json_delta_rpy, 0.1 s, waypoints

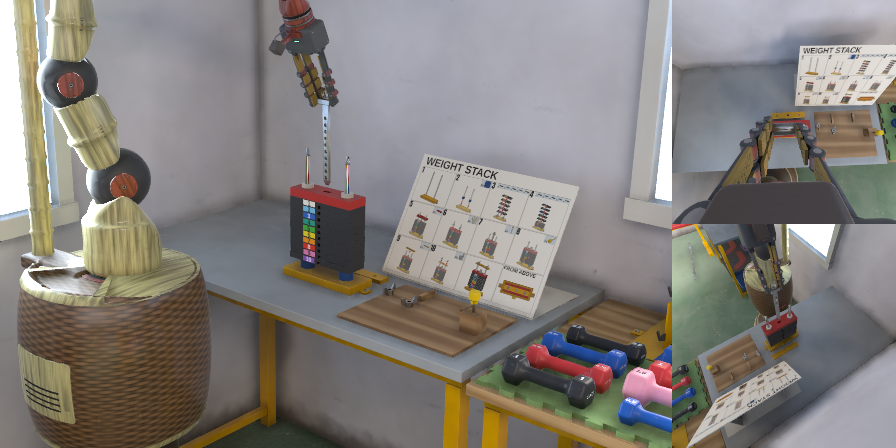R 457 -192 1157, 42 -3 -91, -6 -100 1, 35. Base. Camera -1257 -1561 1562, 75 58 -30, 62 -79 1

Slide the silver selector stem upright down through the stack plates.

{"arm": {"position": {"x": 2.3, "y": 2.2, "z": -12.5}, "rotation": {"roll": 0.4, "pitch": 0.4, "yaw": -0.7}, "grip": 0.20}}
